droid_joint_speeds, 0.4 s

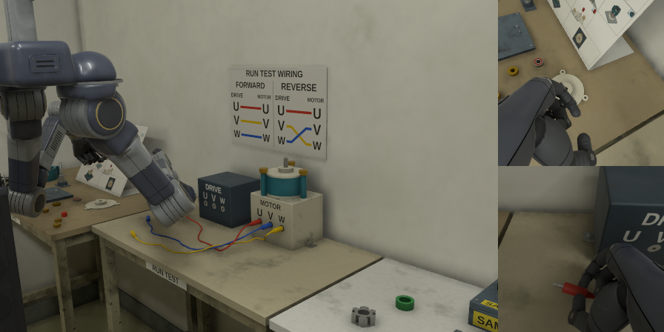R joints -11 39 -56 69 5 -62 97, 516 166 800, 3 54 -84, 95 -28 -15, 1, tips 18 34 106, 19 56 108, 6 45 63, -10 42 56, -22 42 51. L joints 81 19 -41 126 19 -104 71, 388 398 949, 51 -38 -77, -17 -92 35, 13, tips 17 -27 106, 17 -67 108, 6 -44 74, -10 -40 66, -21 -39 60. Torso joints 571. Base. Camera -358 -1161 1299, 65 72 -22, 74 -68 -3

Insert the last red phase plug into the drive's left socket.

[-0.28, 0.00, 0.32, 0.01, -0.21, -0.67, 0.93, 1.00, 0.002, 0.018, -0.015, 0.005, -0.015, -0.015, 0.000, 0.002, 0.000, 0.001, 0.004, -0.001, 0.000, 0.000, 0.000, 0.00, 0.00, 0.00, 0.00, 0.00, 0.00, 0.00, 0.87, 0.000, 0.000, 0.000, 0.000, 0.000, 0.000, 0.000, 0.000, 0.000, 0.000, 0.000, 0.000, 0.000, 0.000, 0.000, 0.000, 0.000, 0.000, 0.000]
